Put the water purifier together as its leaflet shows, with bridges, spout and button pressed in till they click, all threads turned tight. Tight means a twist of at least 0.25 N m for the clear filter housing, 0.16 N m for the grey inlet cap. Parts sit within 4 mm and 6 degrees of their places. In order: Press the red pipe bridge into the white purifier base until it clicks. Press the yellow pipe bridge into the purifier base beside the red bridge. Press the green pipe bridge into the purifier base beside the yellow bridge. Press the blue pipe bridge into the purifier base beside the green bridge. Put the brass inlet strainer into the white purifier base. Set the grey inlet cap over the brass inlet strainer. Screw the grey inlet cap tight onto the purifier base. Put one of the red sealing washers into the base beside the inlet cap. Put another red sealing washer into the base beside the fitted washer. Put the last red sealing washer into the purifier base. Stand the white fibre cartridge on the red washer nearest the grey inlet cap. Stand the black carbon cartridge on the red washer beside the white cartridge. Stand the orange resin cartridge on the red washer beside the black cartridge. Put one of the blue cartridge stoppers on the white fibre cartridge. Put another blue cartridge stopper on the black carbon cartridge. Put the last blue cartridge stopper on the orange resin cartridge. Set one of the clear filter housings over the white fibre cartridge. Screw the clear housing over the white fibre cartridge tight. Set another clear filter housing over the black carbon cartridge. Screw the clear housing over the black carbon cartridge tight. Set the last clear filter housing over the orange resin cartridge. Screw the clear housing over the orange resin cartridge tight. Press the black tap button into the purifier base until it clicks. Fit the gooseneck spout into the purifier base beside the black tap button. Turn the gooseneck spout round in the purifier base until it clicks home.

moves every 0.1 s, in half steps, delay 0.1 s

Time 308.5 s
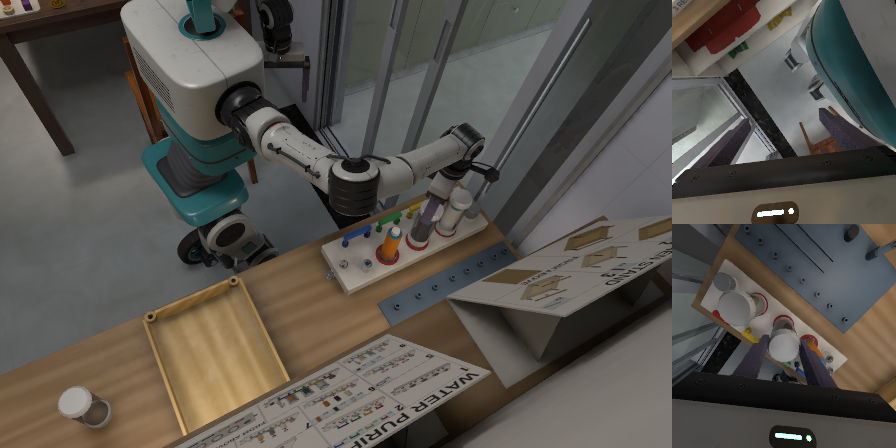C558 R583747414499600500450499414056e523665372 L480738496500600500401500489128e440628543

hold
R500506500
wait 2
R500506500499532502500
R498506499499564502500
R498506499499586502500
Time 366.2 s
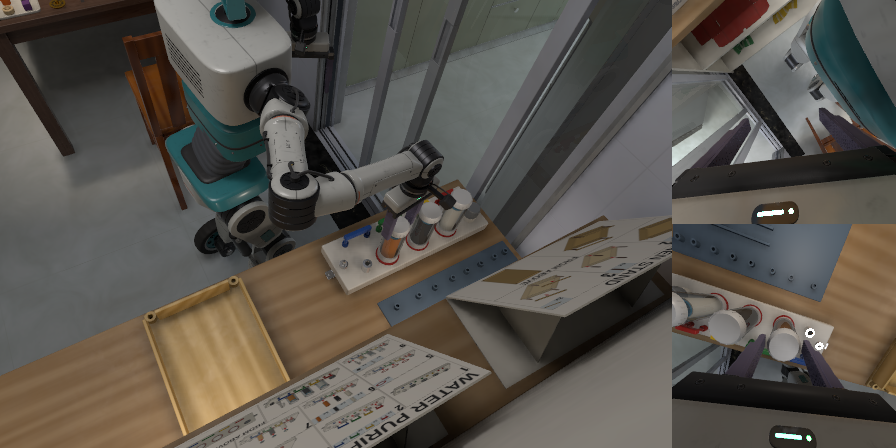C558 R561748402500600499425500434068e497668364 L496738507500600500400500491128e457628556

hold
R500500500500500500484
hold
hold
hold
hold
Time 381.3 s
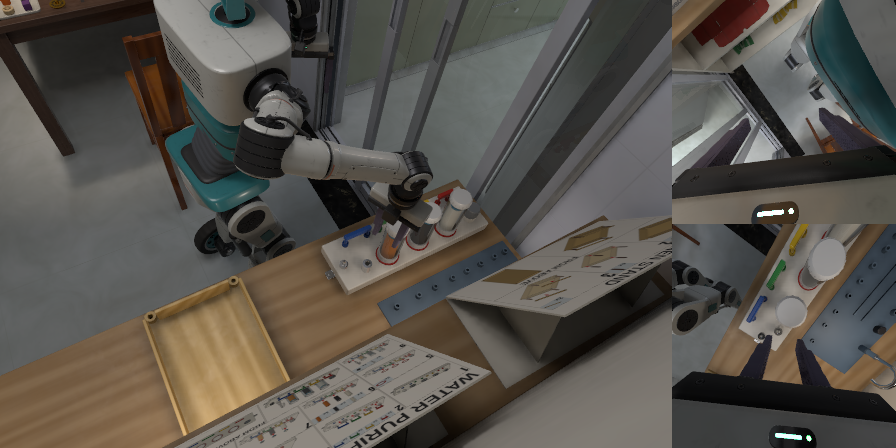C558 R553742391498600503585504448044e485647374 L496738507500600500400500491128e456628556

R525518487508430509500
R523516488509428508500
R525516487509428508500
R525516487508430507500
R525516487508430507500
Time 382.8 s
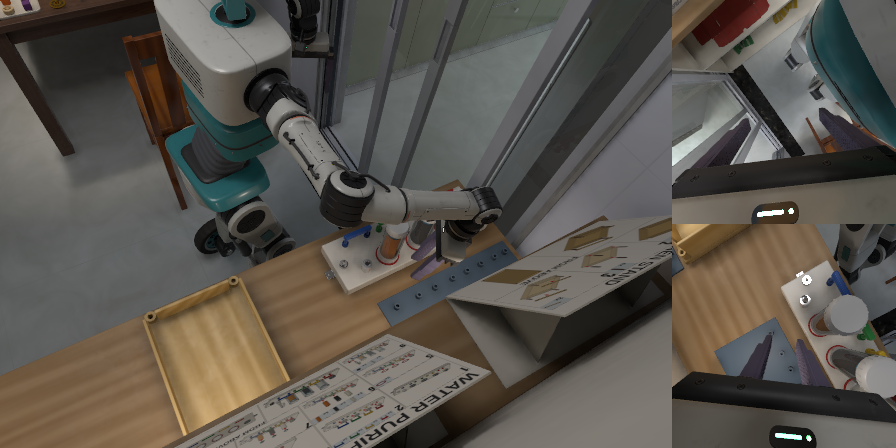C558 R573755378470595492506510599044e521672370 L496738507500600500400500491128e456628556

R527516484509430505500e522524505
R528518482509430508500
R534520479506428508500
R541522477503428505500
R549526471499428504500
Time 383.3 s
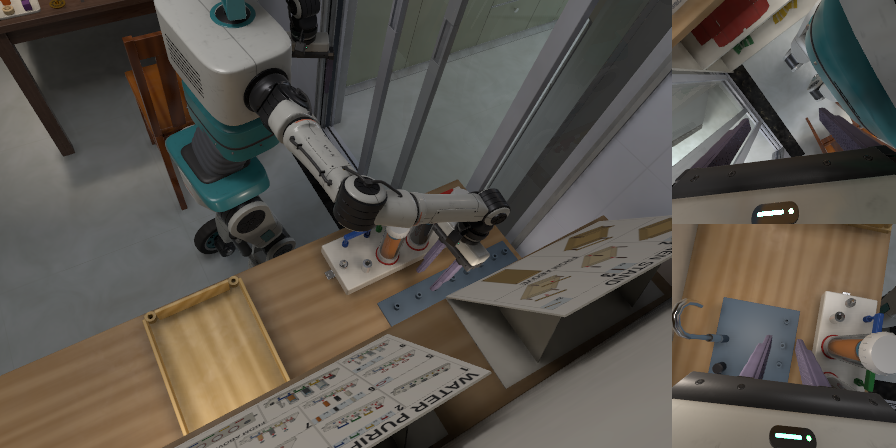C558 R582760373473594479442502581044e528679372 L496738507500600500400500491128e456628556

R557532467495428503500
R564534465493428502500
R565534464492428501500
R567534465492428501500
R568536466492428501500
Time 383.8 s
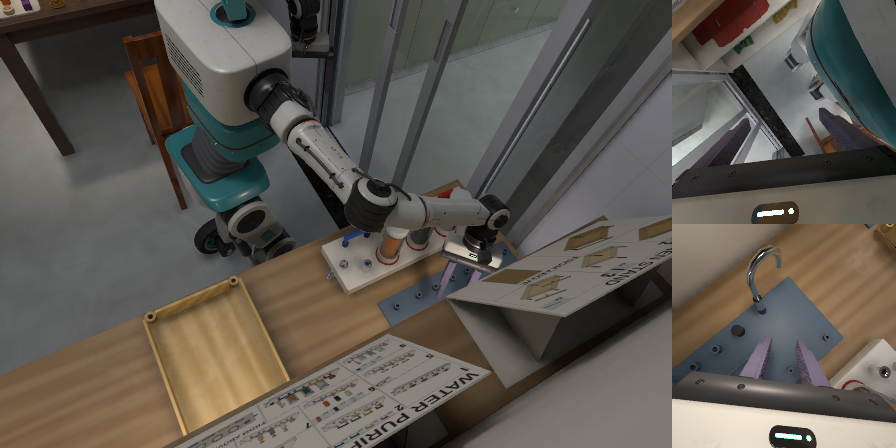C558 R598769364491591461404502526044e534684375 L496738507500600500400500491128e456628556

R567536468492430501500
R564534471493432499500
R558528476493438499500
R547524479494448500500
R536518486497464500500
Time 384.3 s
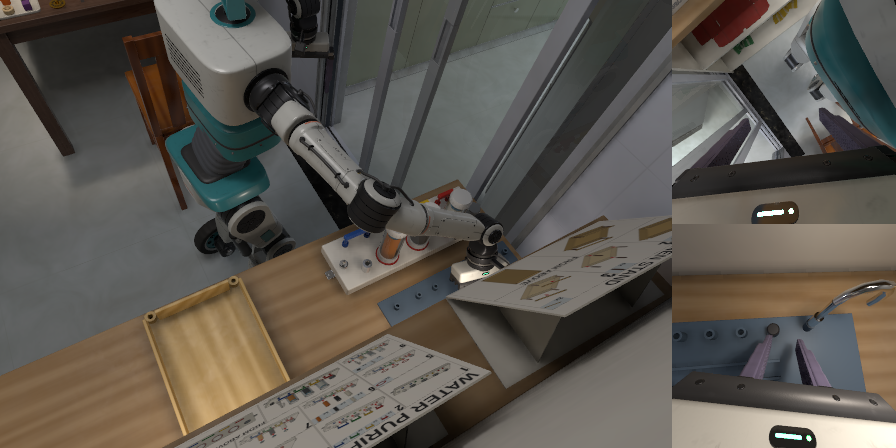C558 R616778356518588457408500461044e536687377 L496738507500600500400500491128e456628556

R523510491497476500500
R511504496498488499500
hold
hold
hold
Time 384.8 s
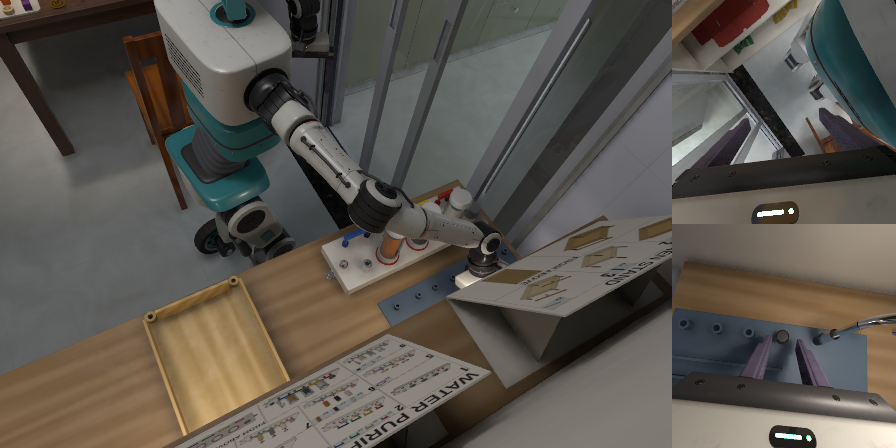C558 R619780354523588458413500451044e536688377 L496738507500600500400500491128e456628556

R508514494
R513528488
R513534488
R509528487
R504516493
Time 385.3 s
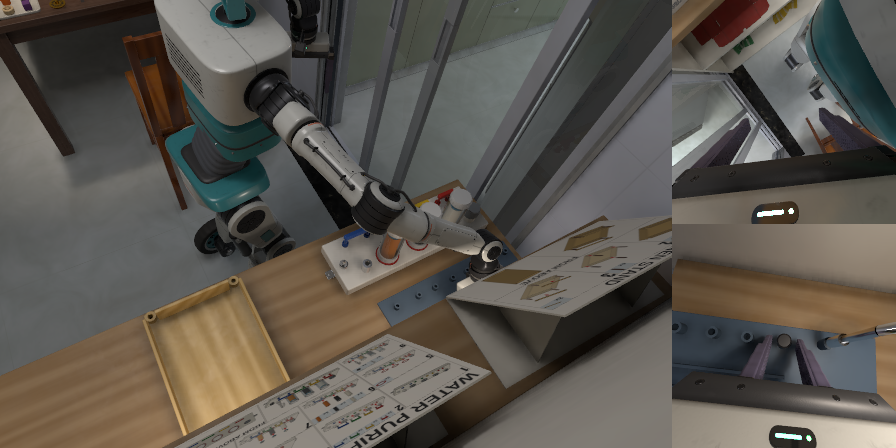C558 R622786352523588458413500451044e539692379 L496738507500600500400500491128e457628556

hold
R500500500
R500500500498500499460
R500500500498500499460
R500500500500498500460
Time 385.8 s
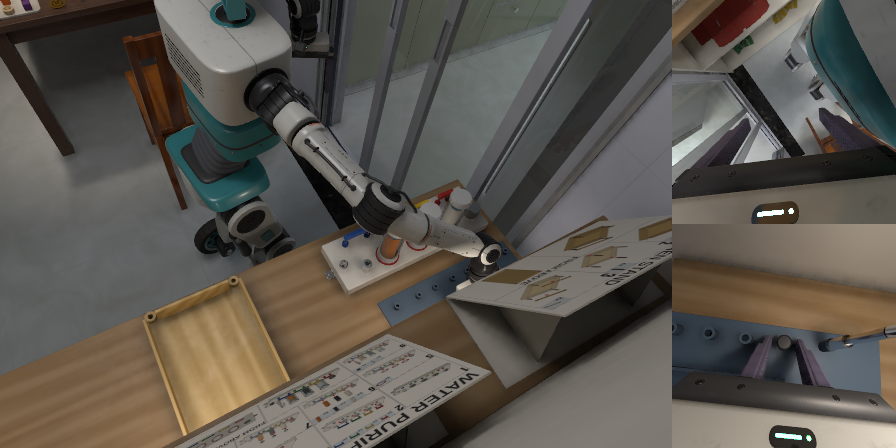C558 R622787351524587458413500451044e539693380 L496738507500600500400500491128e456628556

hold
R500500500500500500473
hold
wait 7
R497480500500504500500
R489464501500510500500
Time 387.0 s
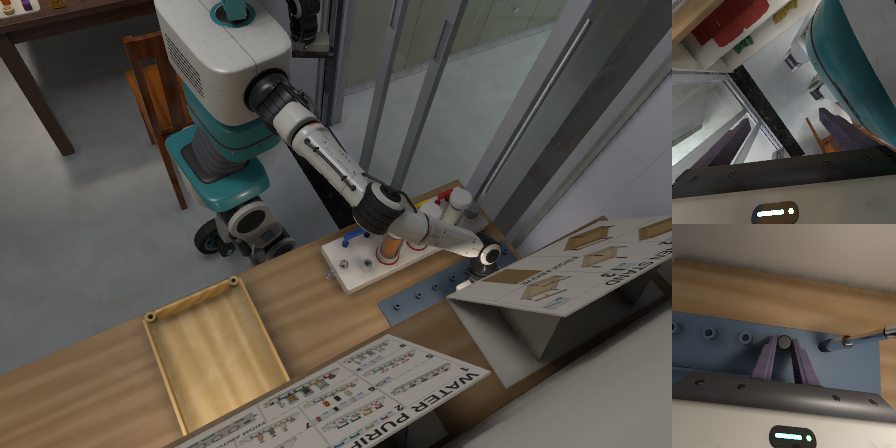C558 R622787351524587458413500451027e539693380 L496738507500600500400500491128e457628556

R469466505500526500500
R447478510500542500500
R429484513500556500500
R418484516502566501500
R412482519502570501500
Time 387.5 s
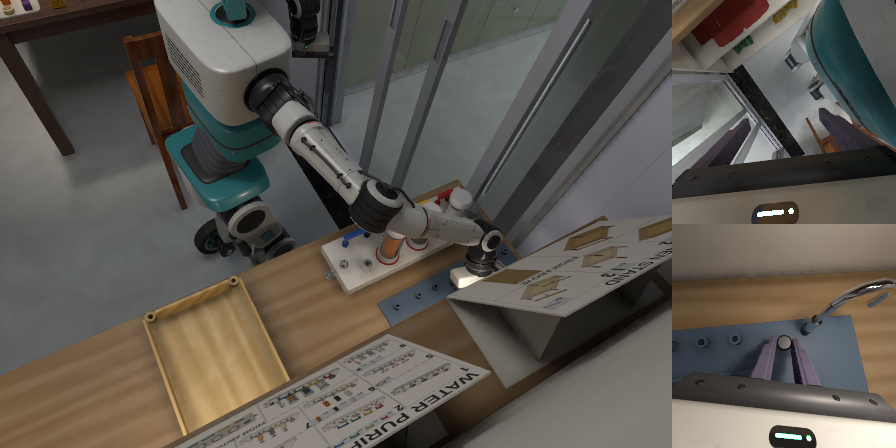C558 R611779353511587453402501479027e537688377 L496738507500600500400500491128e457628556

R411482521500572500500
R411484524499572502500
R411482524500572503500e487492491
R413482525502572501500
R414482526502572501500
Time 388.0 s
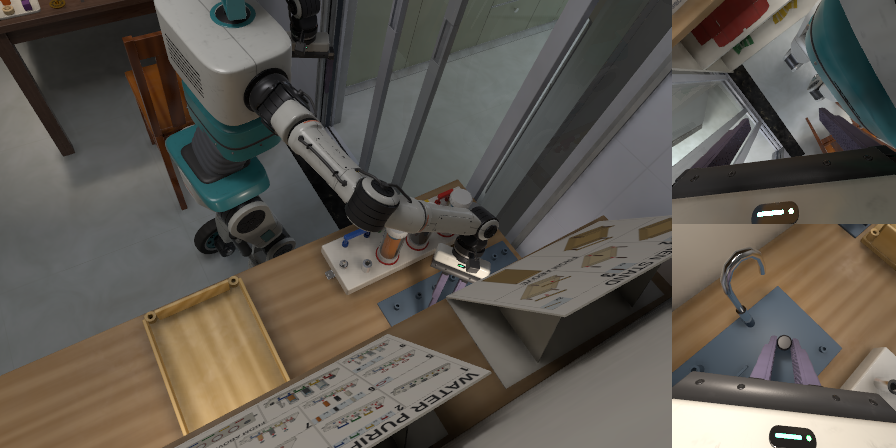C558 R587775359480587456410501544027e534685376 L496738507500600500400500491128e457628556

R414482526502572501500
R416482528502572501500
R414482529502572501500
R416482531502572501500
R419482530502572501500e453464484
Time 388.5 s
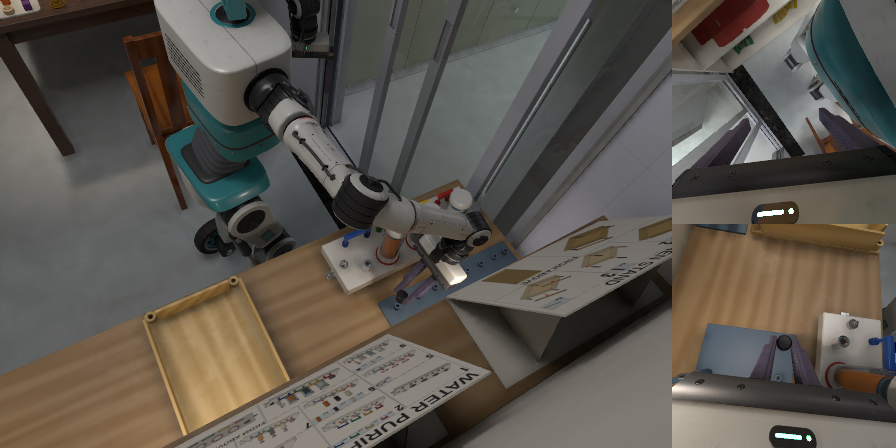C558 R564770367457588479457501590027e527676372 L496738507500600500400500491128e457628556

R423484531500572500500e443464483
R428486538500570500500
R433490548502570501500
R441494557502570501500
R448498561500568500500
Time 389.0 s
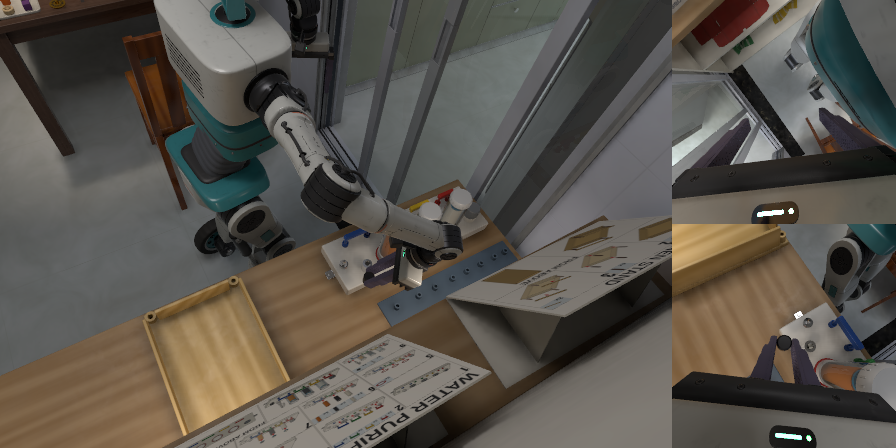C558 R543766377453588511523501597027e512666369 L496738507500600500400500491128e457628556

R456500557500560500500
R464500548500550500500
R474500533502536501500e462488499
R485500521502522501500
R494500510500510500500
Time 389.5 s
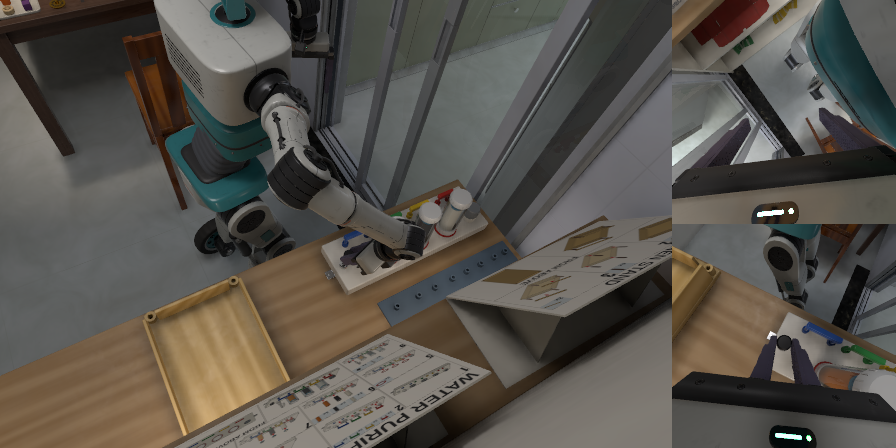C558 R532766391464588532568501573027e499658368 L496738507500600500400500491128e457628556

R497500503500504500500
hold
hold
hold
hold
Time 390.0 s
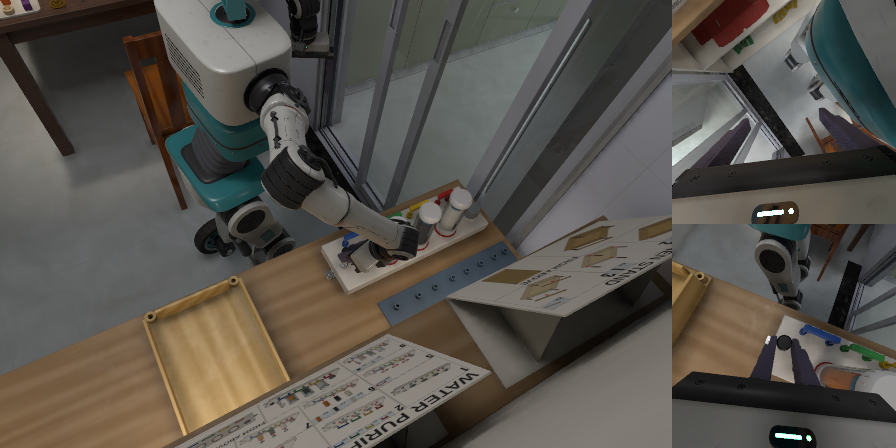C558 R531766392466588534572500570027e497658368 L496738507500600500400500491128e456628556

R500518500500498500500
R500536500
R500540500
R500538500501498498500
R499534502
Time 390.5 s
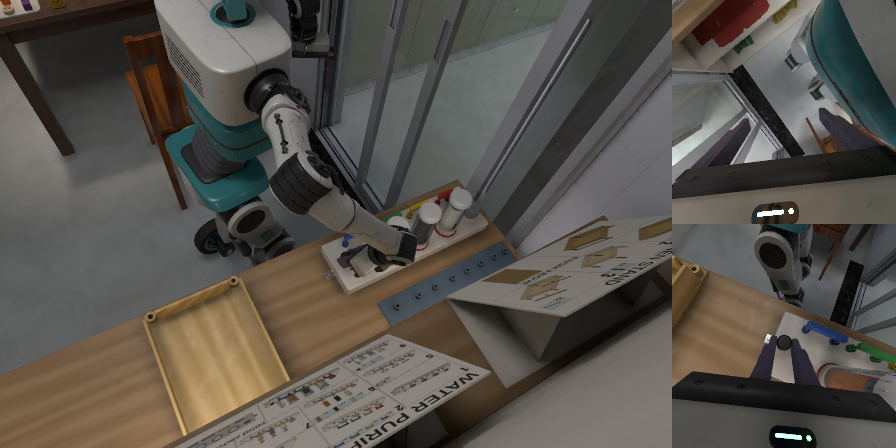C558 R531773392466587534571500570027e500660368 L496738507500600500400500491128e456628556

R500530500
R500528500
R500528500
R500530500
R500526500
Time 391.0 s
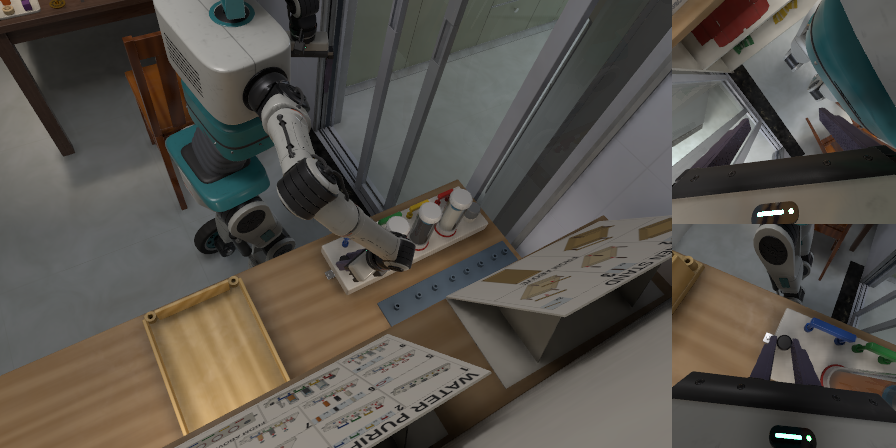C558 R531778392465587535571499571028e504664367 L495738508501600500400501491128e457628556

R500508500
R501494498e487494500
R501486498e483494498
R500482500
hold
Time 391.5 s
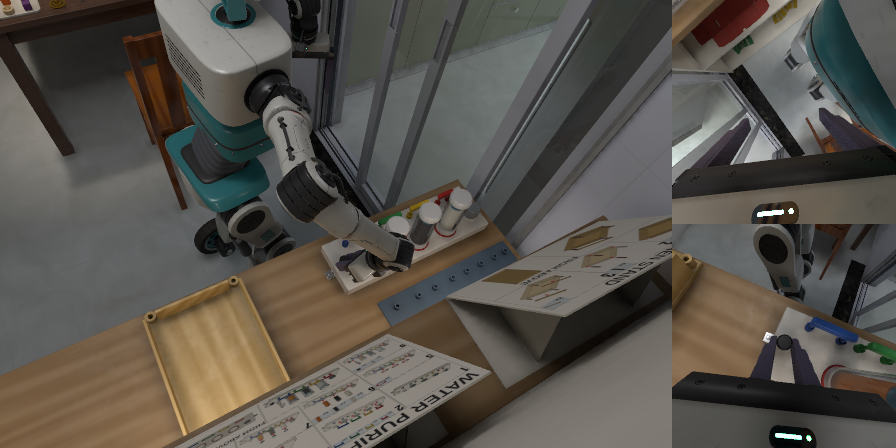C558 R531778392466587535571500571027e503664367 L496738507500600500400500491128e456628556

R500494500
hold
hold
hold
hold
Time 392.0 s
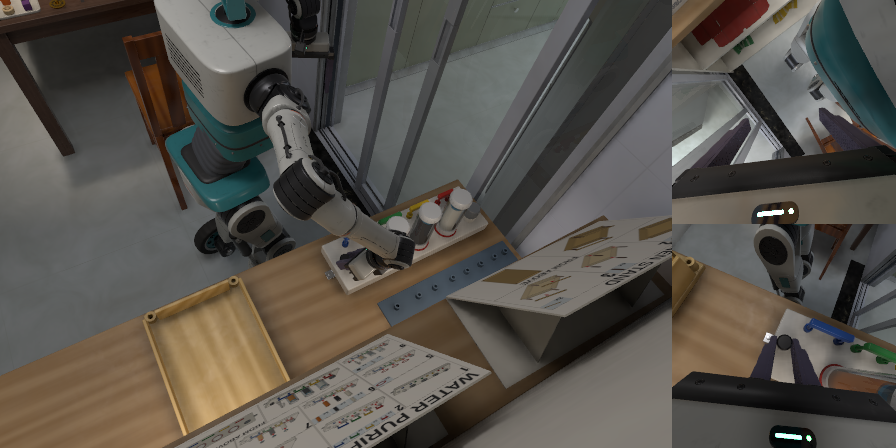C558 R531776392466587535571500571027e502663367 L496738507500600500400500491128e456628556

R500512500
R500522500
R500526500
R500526500
R500528500
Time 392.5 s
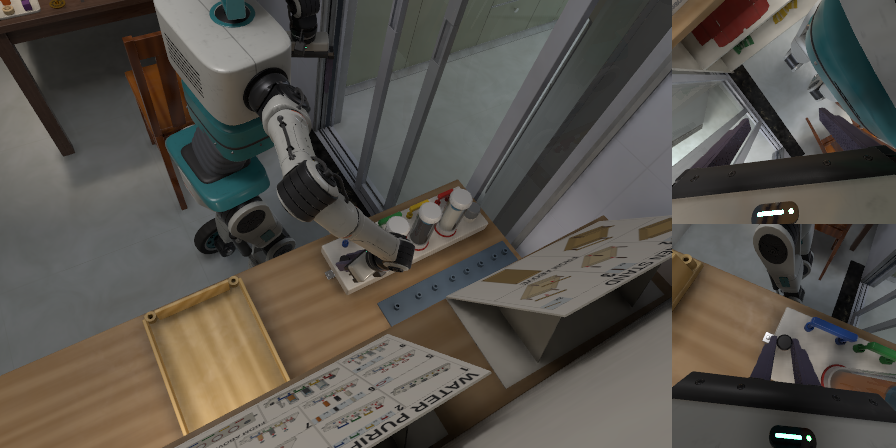C558 R531778392465587535571500571027e504664367 L495737508501600500400500491128e457628556

R500524500
R500510500
R500494500
R500486500
R500482500
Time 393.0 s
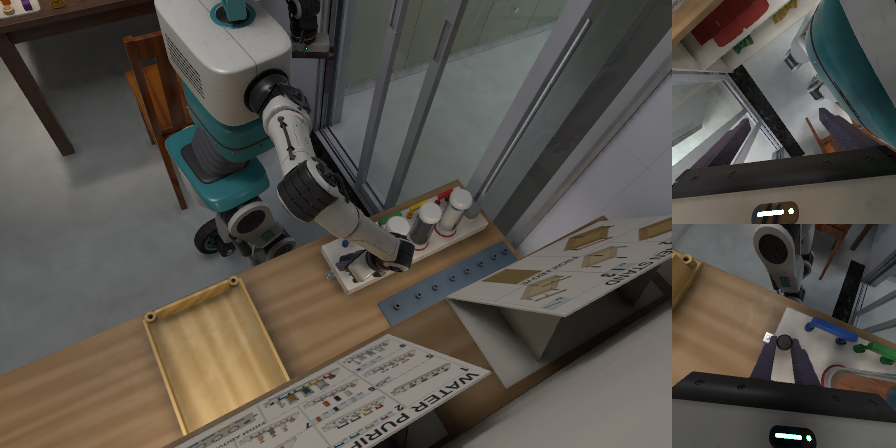C558 R531778392466587535571500571027e503664367 L496738507500600500400500491128e457628556

hold
R500494500
hold
hold
R500510500
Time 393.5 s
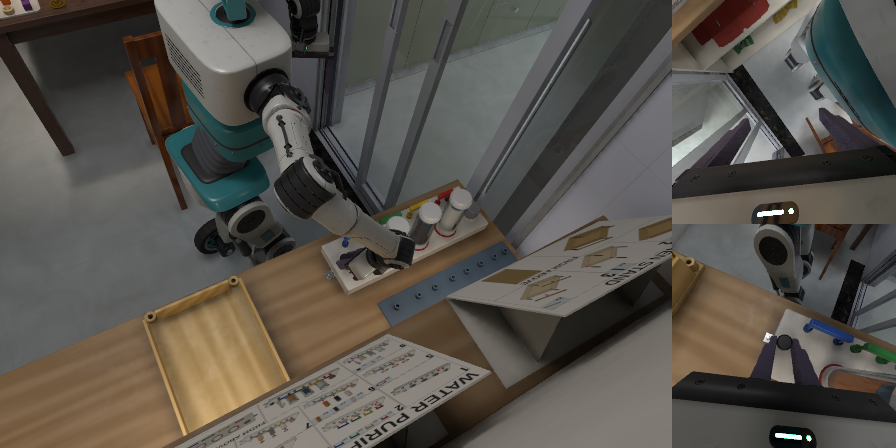C558 R531776392466587535571500571027e502662367 L496738507500600500400500491128e456628556

R500518500
R500522500
R500522500
R500528500
R500534500
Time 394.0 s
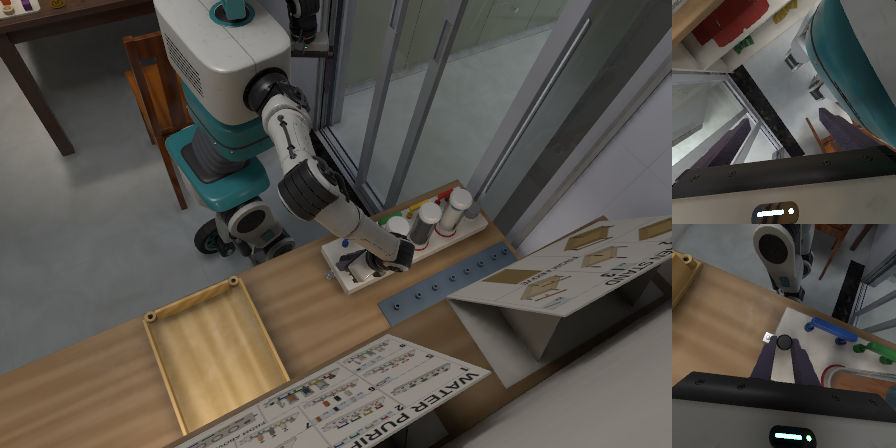C558 R531778392465587535571500571027e504664367 L495737508501600500400501491128e457628556

R500534500
R501530498
R501512498
R501494498e482490500
R501486498
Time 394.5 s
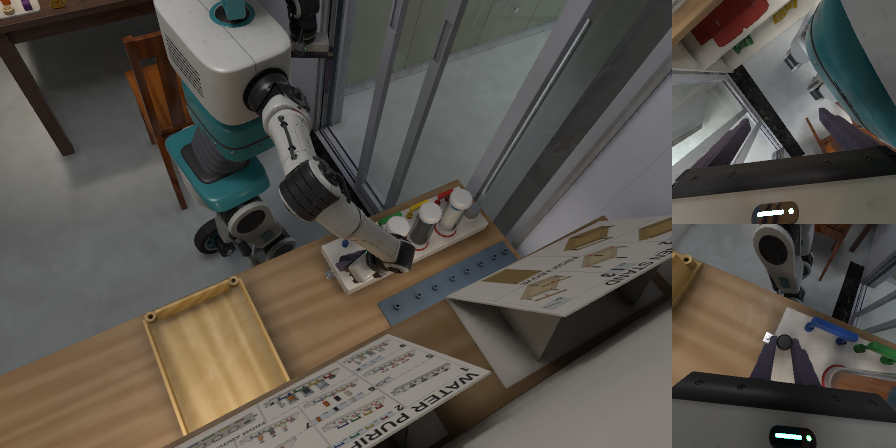C558 R531779392465587535571500571027e505664367 L496738507500600500400500491128e457628556

R500480500
hold
R500494500
hold
hold
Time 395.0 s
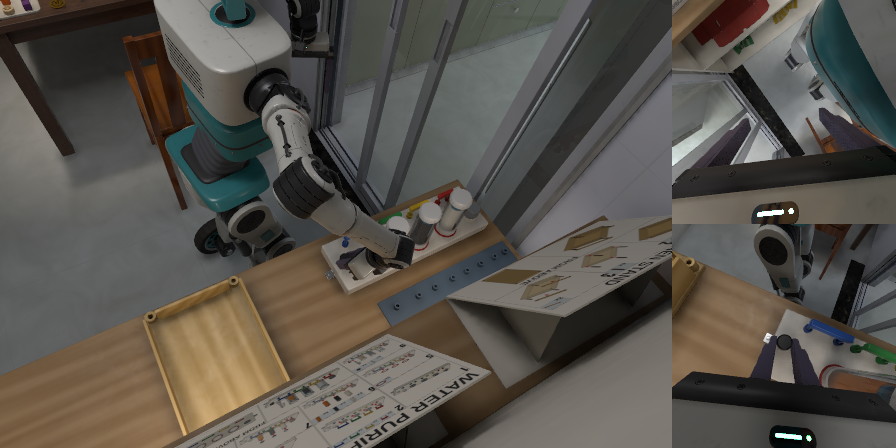C558 R531776392466588534571500571027e502663367 L496737507500600500400500491128e456628556

hold
hold
R502502501
hold
hold
hold
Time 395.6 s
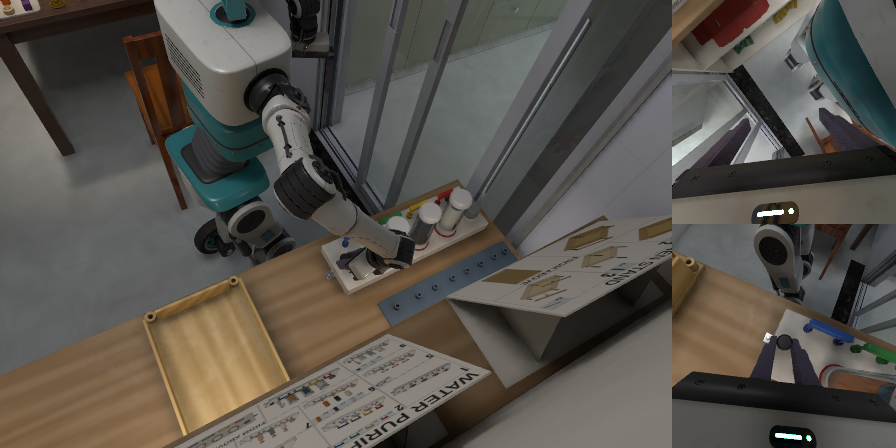C558 R531776392466587534571500571027e502663367 L496738507500600500400500491128e456628556

R502488501
R502476501
R498472499
R498476499
R500486500
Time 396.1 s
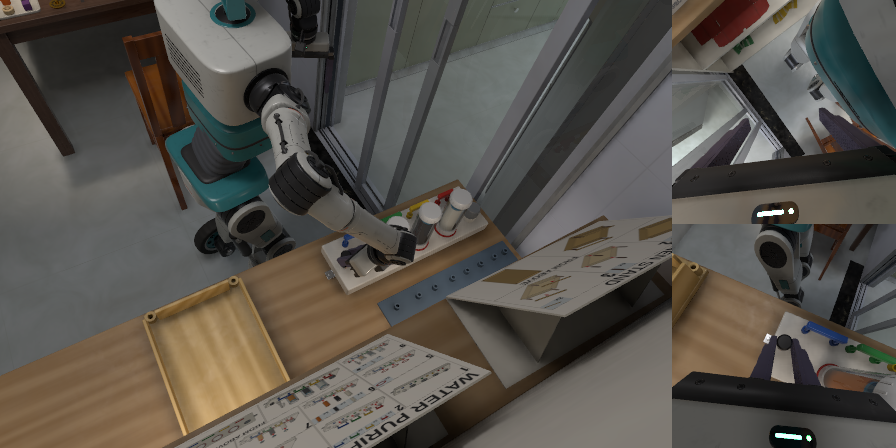C558 R531771392466588534571500571027e500660368 L496738507500600500400500491128e456628556

hold
hold
hold
R489502501500492500500
R479502503500482500500
R470504504500474500500
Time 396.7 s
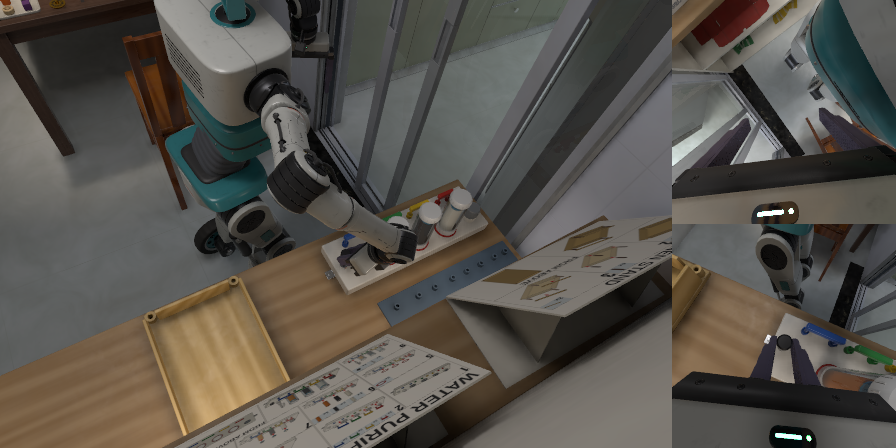C558 R530770392465587534569499572027e499659368 L496738507500600500400500491128e456628556

R468504504500470503500
R472504502500468503500e506502500
R480504502500466500500
R489504501500466500500
R498504499500466500500
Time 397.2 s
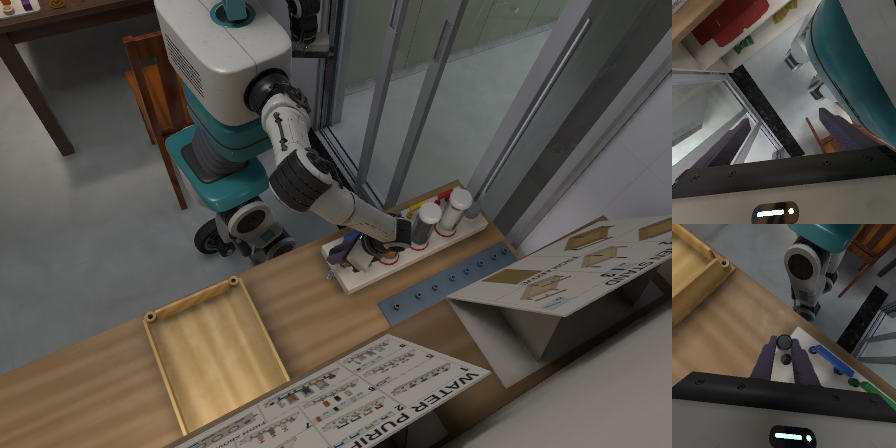C558 R523771393457587523546500589027e500659368 L496738507500600500400500491128e456628556

R510502498500468500500
R518500497500468500500
R527500497502468501500
R532502496500468503500
R530502496499474502500
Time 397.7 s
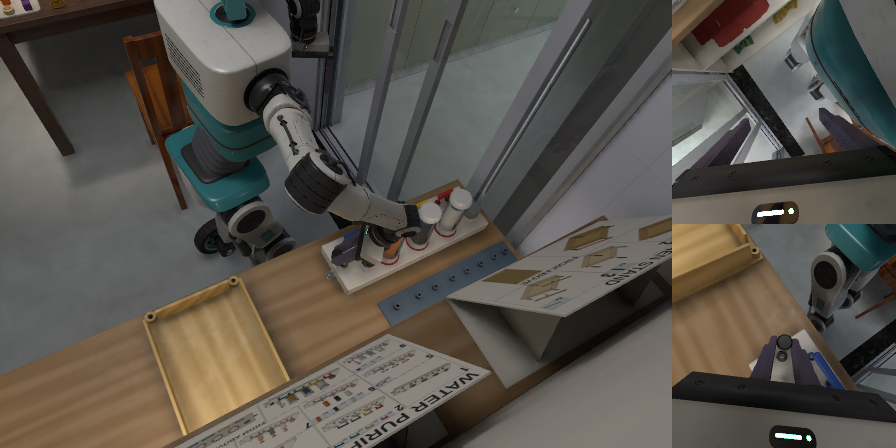C558 R526772393451587508516500599027e508661369 L496738507500600500400500491128e456628556

R521500497498482499500
R511498499500490497500
R503500500
hold
hold
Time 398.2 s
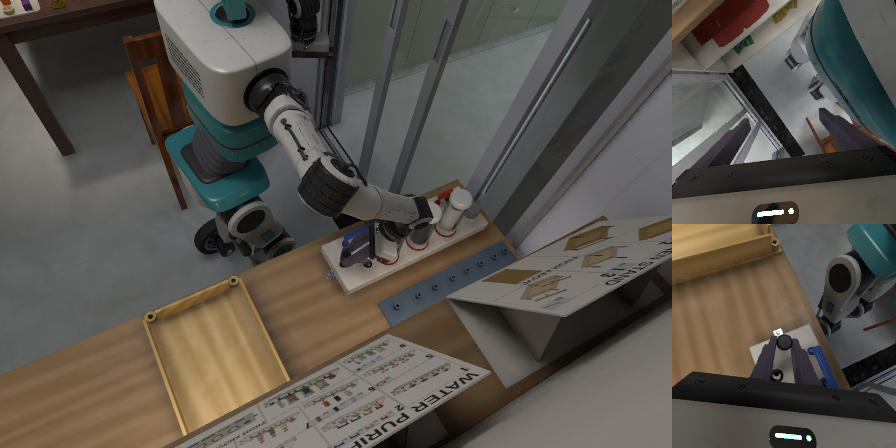C558 R531772392451587500501500600027e512664369 L496738507500600500400500491128e456628556

R500512500502500501500
R499522502
R500526500
R501528498
R500530497e521526500
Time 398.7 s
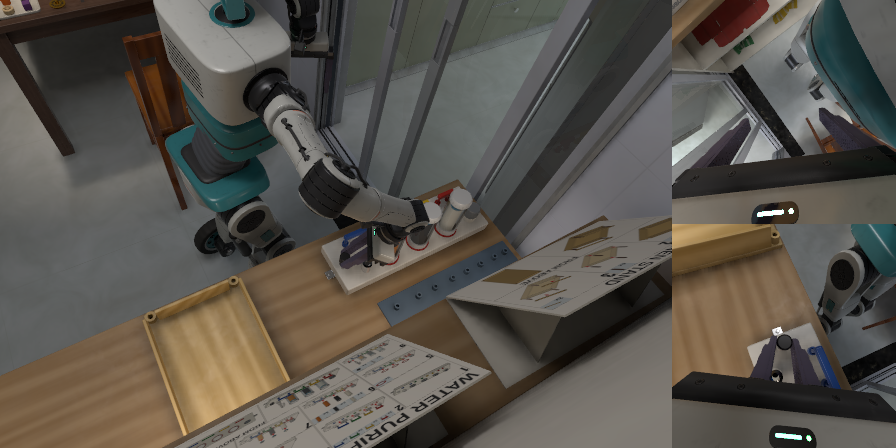C558 R531776392453588501500498600027e513665369 L495737507501600500400500491128e457628556

R500532500
R500530500
R500530500
R500532500
R500528500
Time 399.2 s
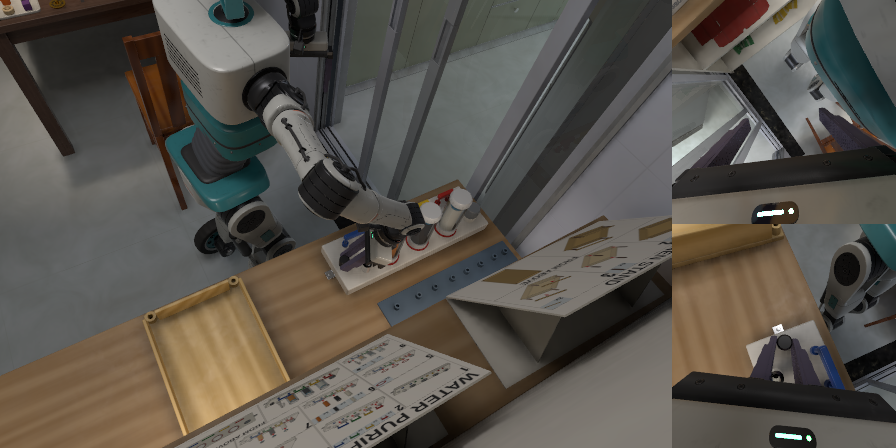C558 R531779392455589501500499600027e513666369 L495737508501600500400501491128e457628556

R500518500
R500506500
R500500500
R500494500
hold
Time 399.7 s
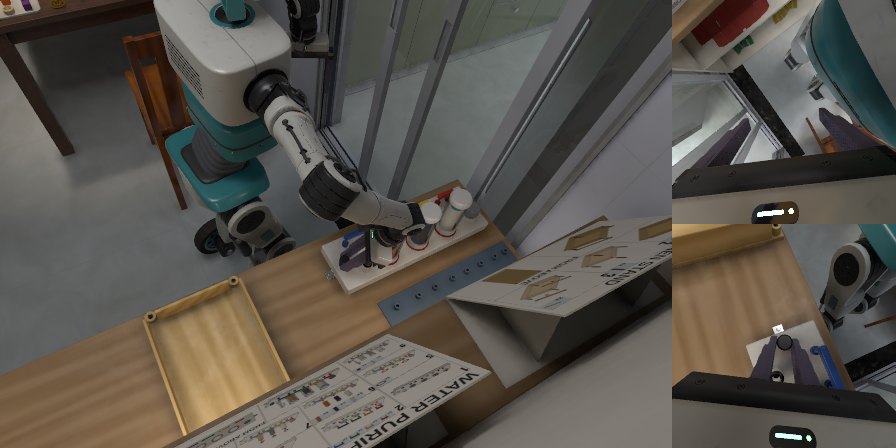C558 R531779392455589501500498600027e513666369 L496738507500600500400500491128e456628556

hold
R500496500499502507510
R499500502500500503500
R499500502500500503500
hold
hold
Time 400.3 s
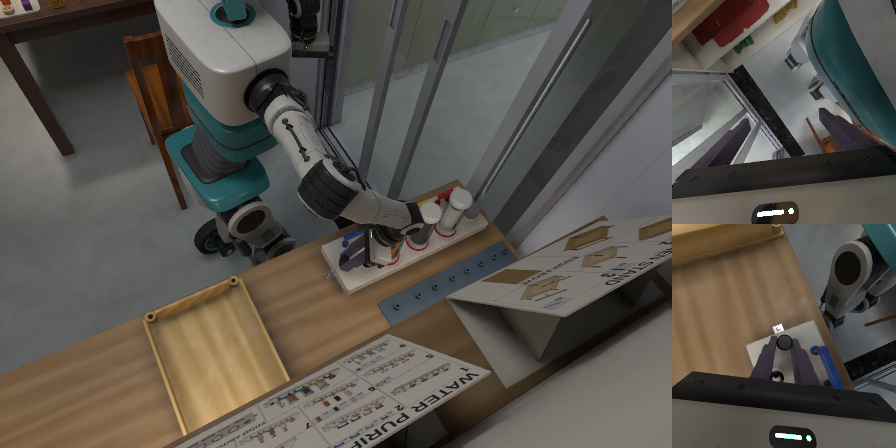C558 R531779392456590501500498600027e512665369 L496737507500600500400500491128e456628556

hold
hold
hold
R501480498
R501458498500498503509
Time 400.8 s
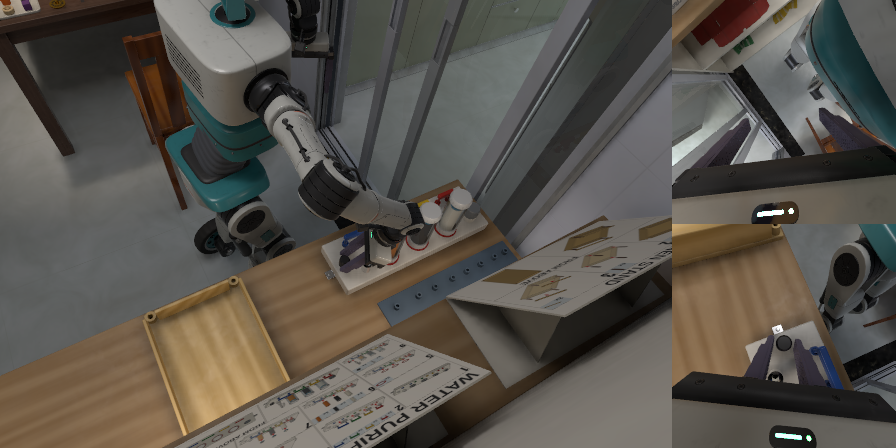C558 R530778392455589502500498600037e512665369 L496738507500600500400500491128e456628556

R501442498499488504500
R498434496499474504500e477484499
R503428490498456506500
R516430485498444506500
R542448470495436506500
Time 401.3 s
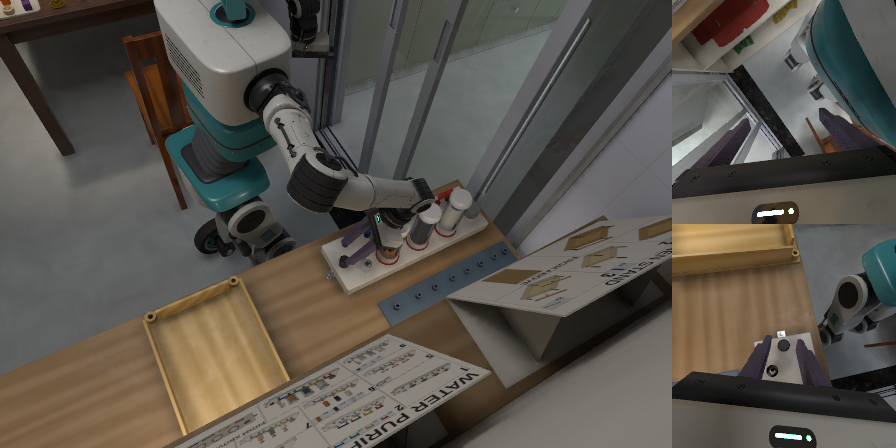C558 R532761391454588489475499597046e507660369 L496737507500600500400500491128e457628556

R566468457493432508500
R584482448492430506500
R591490446493430505500
R594492446493430502500
R598492447493430502500e523518504
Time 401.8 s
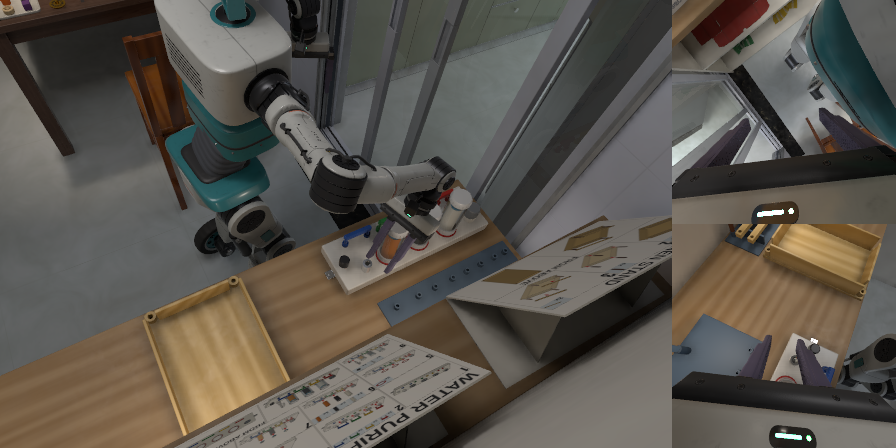C558 R552753378467584458422501562046e516663371 L496738507500600500400500491128e457628556

R600492448492432503500
R596494453493434502500
R583494458494442500500
R568494466494452500500
R551496475496464502500
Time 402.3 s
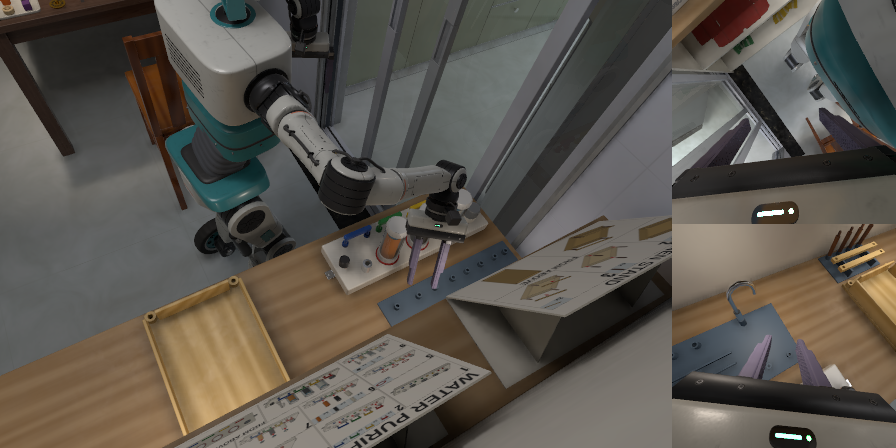C558 R576751366495581441400500508046e520665372 L496738507500600500400500491128e456628556

R534498485497476500500
R516498493498488499500
hold
R500500500
hold
B499500500
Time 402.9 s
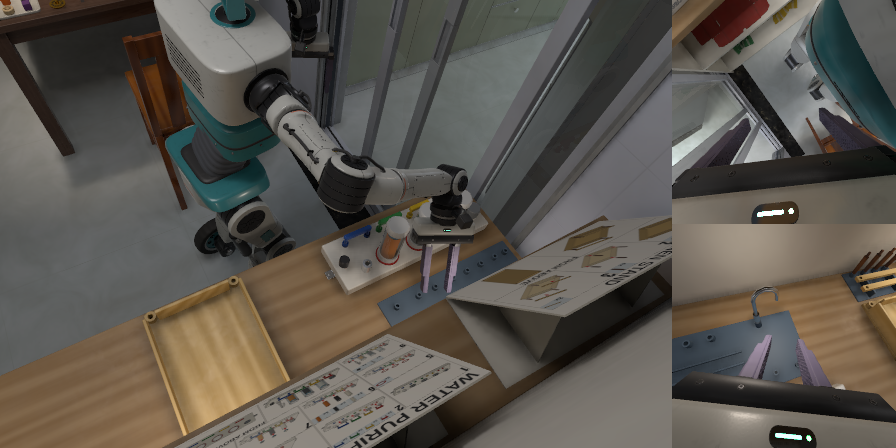C558 R582751363504579439400500493046e520664372 L496738507500600500400500491128e456628556

B492500504
B478500511
B462499519
B451499524
B445499527
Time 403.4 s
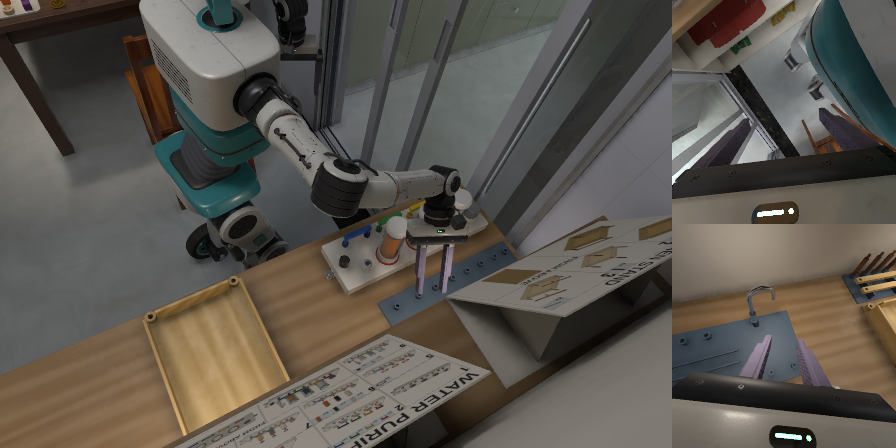C558 R578751362507579440401500489046e516664369 L486738502500600500401500487128e447628551

R502500501 B445499528
B449499525
B459499520
B473499514
R503502500 B489499507
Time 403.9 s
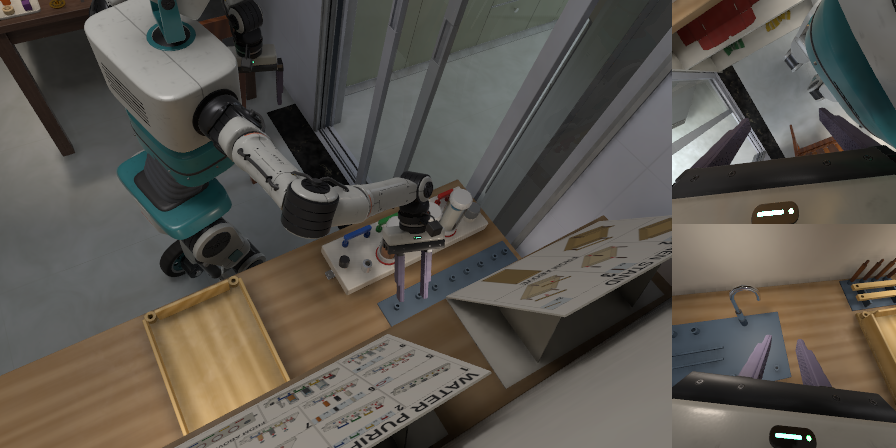C558 R567751357512580441402500480046e505665359 L462737489501600500402501478128e419628533

R502502501
hold
hold
hold
hold
